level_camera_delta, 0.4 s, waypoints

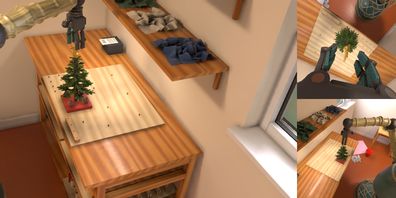R -257 872 1533, 0 100 0, -66 0 75, 60. Camera 2084, 7 61 79, 99 -12 0

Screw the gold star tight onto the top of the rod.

R492442483500478500500
